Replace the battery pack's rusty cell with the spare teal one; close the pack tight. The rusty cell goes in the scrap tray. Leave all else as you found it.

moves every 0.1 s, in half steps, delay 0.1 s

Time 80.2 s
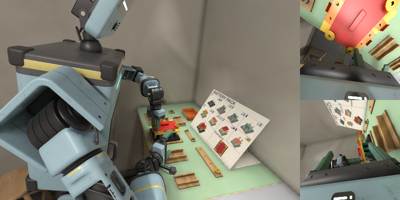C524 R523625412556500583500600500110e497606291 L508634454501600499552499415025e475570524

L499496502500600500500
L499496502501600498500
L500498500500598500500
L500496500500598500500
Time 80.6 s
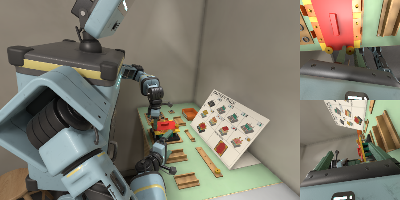C524 R523625412556500583500600500110e497606291 L508633455501600500480500402025e476567525

L502496501500598500500e508486502
L500496500500598500500
L500496500500598500500
L502492501500594500500
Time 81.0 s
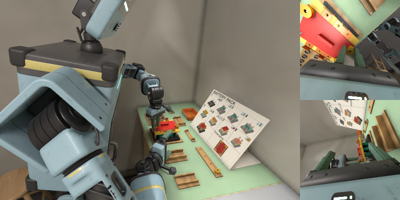C524 R523625412556500583500600500110e497607291 L508633455501600499419500441025e477565525

L506484497500568500500
L517474489500538500500
L537478472500530500500e544492476
L557488455500536500500e566498460
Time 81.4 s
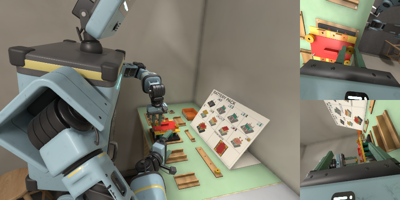C524 R523625412556500583500600500110e497606291 L511629453501600499402501482025e479563524

L568498448500538500500e573504450
L572502445500538500500
L571504447501538498500
L569510446501538498500
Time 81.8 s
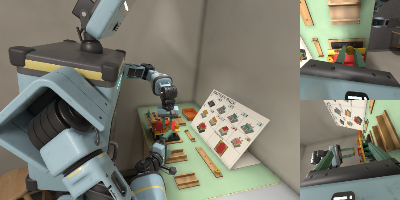C524 R523625412556500583500600500110e497606291 L526628441500600500401500511025e494564514

L568518448501538498500
L570522449498538499500
L568522448498538499500
L568524448500536500500
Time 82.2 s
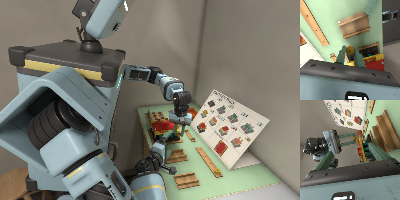C524 R523625412556500583500600500110e497606291 L541632430500600499408500539025e506566501

L567524449501536498500
L567524449499538497500
L568524448499538497500
L568524448500538500500
